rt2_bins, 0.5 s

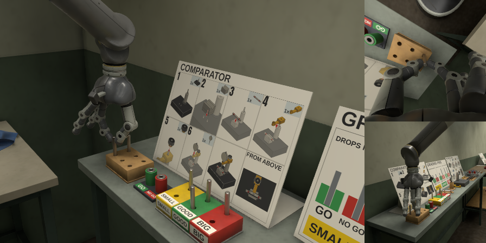R 531 168 96, -6 4 -100, -61 79 7, 5, tips 0 -16 176, 30 108 169, 0 13 178, -30 108 170. Camera 299 -718 481, 42 84 -36, 90 -44 1

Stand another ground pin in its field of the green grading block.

0 137 103 181 128 128 128 255 128 128 128 128 121 131 128 128 128 128 131 125
